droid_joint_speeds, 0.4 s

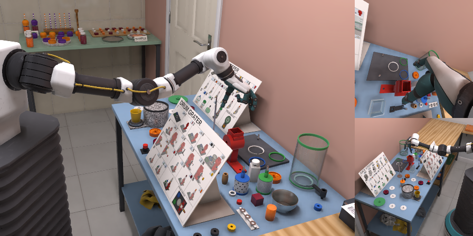R joints 60 44 44 -2 -80 42, 494 -720 249, 0 0 -100, 25 -97 0, 96, tips 15 -12 123, 23 103 125, 6 106 126, -10 41 66, -21 39 60. Torso joints 332. Base. Camera -787 -859 822, 85 26 -45, 31 -95 4

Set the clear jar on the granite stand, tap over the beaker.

[0.00, 0.00, 0.00, 0.00, 0.00, 0.00, 0.00, 0.000, 0.000, 0.000, 0.000, 0.000, 0.000, 0.000, 0.000, 0.000, 0.000, 0.000, 0.000, 0.000, 0.000, 0.000, 0.000, -0.099, -0.164, 0.161]
